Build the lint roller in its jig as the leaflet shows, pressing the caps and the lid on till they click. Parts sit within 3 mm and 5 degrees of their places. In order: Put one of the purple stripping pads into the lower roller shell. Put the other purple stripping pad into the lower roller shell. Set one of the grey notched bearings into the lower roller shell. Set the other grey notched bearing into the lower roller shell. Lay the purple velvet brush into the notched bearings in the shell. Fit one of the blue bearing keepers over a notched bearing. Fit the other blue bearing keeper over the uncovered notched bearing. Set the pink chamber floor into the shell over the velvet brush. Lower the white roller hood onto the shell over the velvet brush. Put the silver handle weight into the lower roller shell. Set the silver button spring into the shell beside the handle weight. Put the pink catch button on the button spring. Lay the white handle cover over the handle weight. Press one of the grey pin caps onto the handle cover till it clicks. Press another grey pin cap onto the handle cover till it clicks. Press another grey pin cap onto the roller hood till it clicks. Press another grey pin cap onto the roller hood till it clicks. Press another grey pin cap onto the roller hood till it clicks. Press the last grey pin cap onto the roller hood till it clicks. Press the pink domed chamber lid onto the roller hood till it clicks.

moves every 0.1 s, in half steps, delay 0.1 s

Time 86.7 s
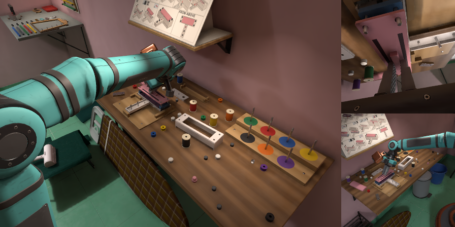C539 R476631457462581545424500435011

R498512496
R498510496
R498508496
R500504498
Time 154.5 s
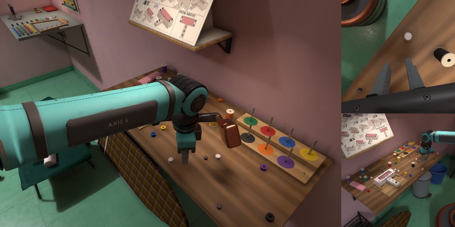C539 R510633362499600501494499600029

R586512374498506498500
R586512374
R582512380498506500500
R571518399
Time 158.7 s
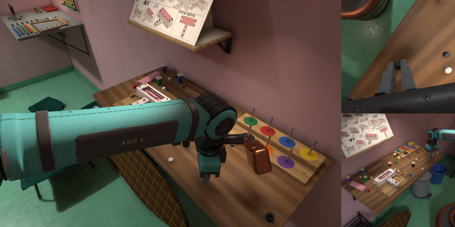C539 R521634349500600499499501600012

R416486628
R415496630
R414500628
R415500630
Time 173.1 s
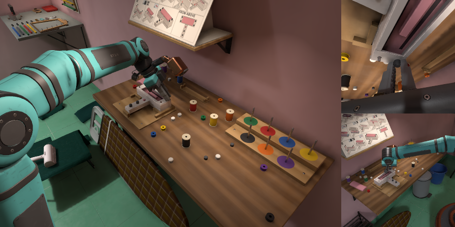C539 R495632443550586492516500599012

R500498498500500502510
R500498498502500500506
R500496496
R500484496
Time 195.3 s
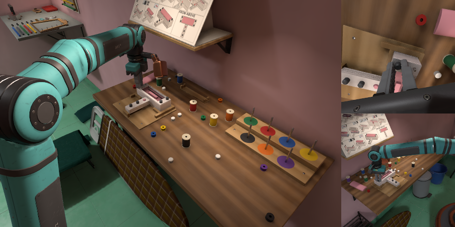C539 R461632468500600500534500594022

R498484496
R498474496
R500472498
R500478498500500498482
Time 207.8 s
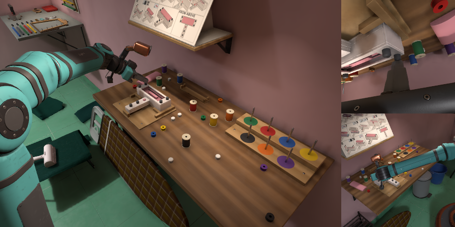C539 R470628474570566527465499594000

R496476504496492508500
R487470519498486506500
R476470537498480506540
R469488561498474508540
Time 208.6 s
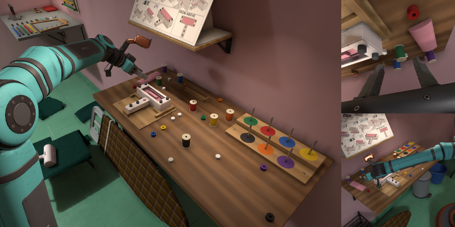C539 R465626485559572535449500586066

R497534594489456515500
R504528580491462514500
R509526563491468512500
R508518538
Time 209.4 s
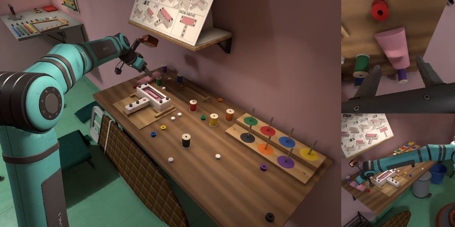C539 R465635505539581544425500566066

hold
R512518509
R521536519
R527548525
R525546523
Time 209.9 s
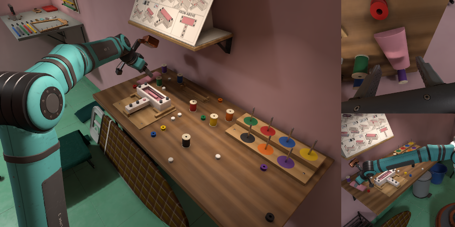C539 R466637506538581544425500566066

R515530515
R510516508
hold
R502500500
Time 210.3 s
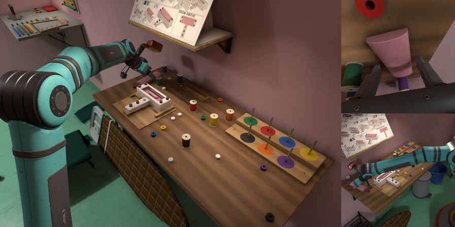C539 R469644509538581544425500566066

hold
R500496498502500500460
R500496498500500500460
R500496498500500500460
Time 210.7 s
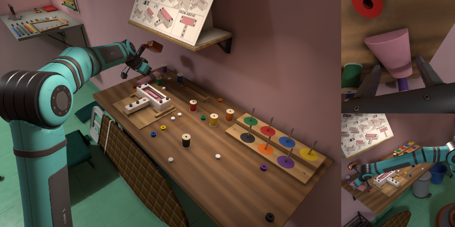C539 R469644510538581544425500566065

R500496498500500500490
R500494498500498500490
R498486496500494500490
R495472490500488500500
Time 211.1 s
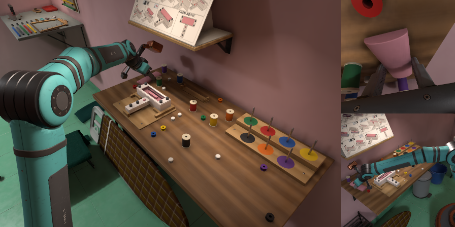C539 R469644510538581544424500566049

R485456477500478500500
R468440454500468502500
R447430429500458502500
R430434410500452502500
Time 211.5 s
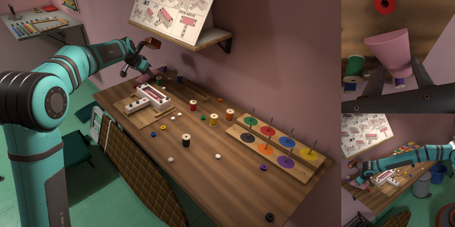C539 R467638507533581548418500557049

R419450398502448500500
R419470398502446500500
R429486400500446500500
R449484407500446502500
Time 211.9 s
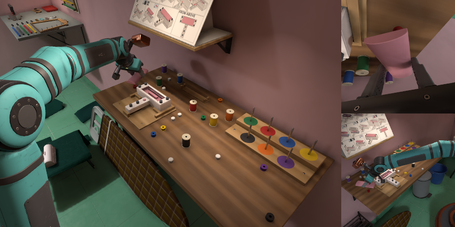C539 R455631492519581556406500533049

R470474410500446502500
R492460412502446502500
R512450411502446500500
R529448409502444500500
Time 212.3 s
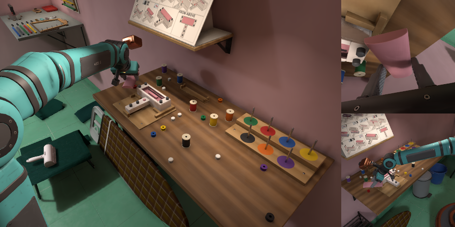C539 R451628479503581559400500506049

R541454408502444500500
R553468408504444502500
R564480413504444502500
R578498426504444502500
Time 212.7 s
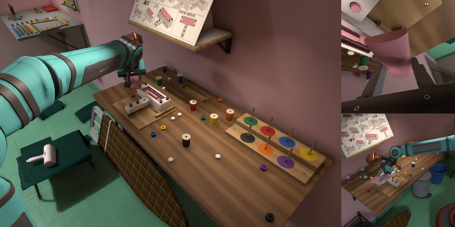C539 R457622466486580558403500477049

R591510444502444500500
R592522462500446500500
R585530480498452500500
R565532491498458498500
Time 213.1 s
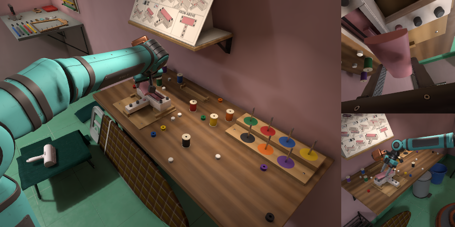C539 R469623457470579553413500451049

R542528496496466498500
R522520497498476498500
hold
hold
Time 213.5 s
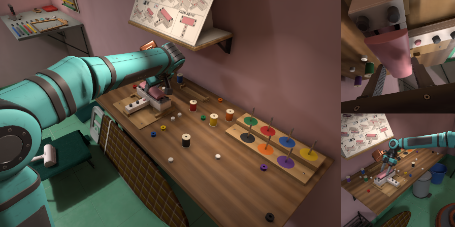C539 R476628457462580545423500436049

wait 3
R500500498
R498504498498500498500
R498510498
R498512498
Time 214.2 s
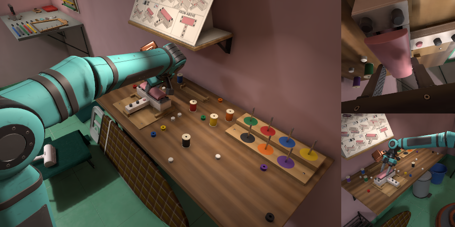C539 R477629457461581545424500435049

R498512498
R500508498
R500504498
hold
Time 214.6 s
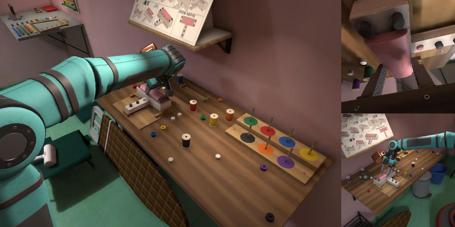C539 R476631457462581544424500435049

hold
R498506500
R498512500
R498516500
R498522502
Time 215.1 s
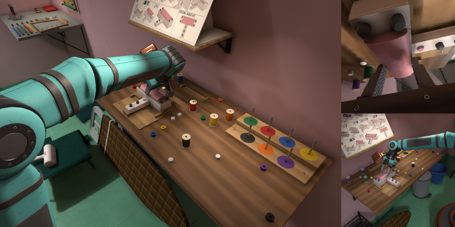C539 R476631457462581545424500435049

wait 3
R498510500
R500500498
R500498498
R500498496500500500510
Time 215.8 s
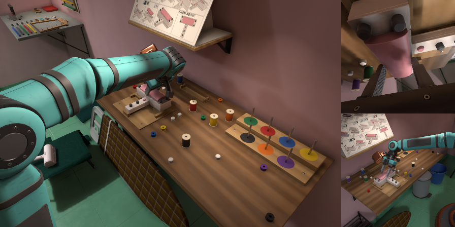C539 R476631457462581545424500435049

R500498496500500500506
R498494496
R498480496
R494462492
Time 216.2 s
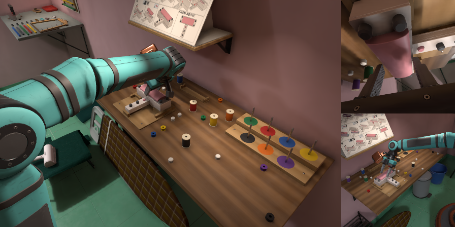C539 R476631457462581545424500435055

R481442483
R467426470
R452408458
R444396451
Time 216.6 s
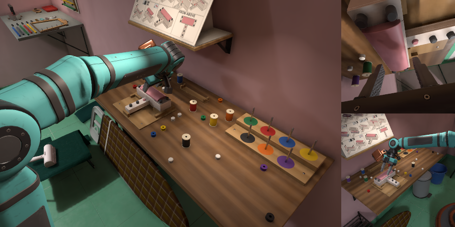C539 R474625455462581545424500435055

R448398453
R456414460
R473442473
R485468485
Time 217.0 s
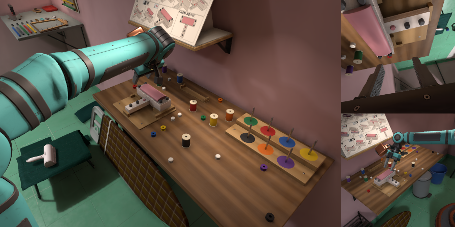C539 R467611449462581545424500435055

hold
hold
hold
hold
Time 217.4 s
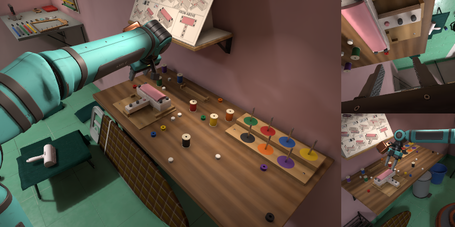C539 R465607447462581545424500435055

hold
hold
hold
hold
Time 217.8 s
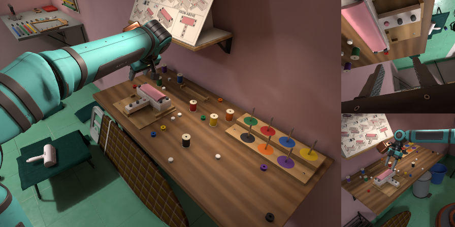C539 R465607447462581545424500435055

hold
hold
hold
hold
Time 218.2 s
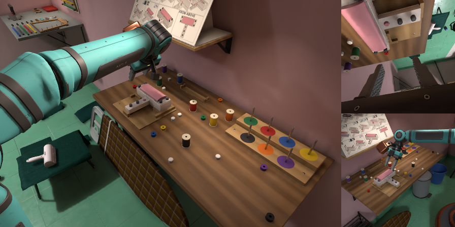C539 R465607447462581545424500435055

done
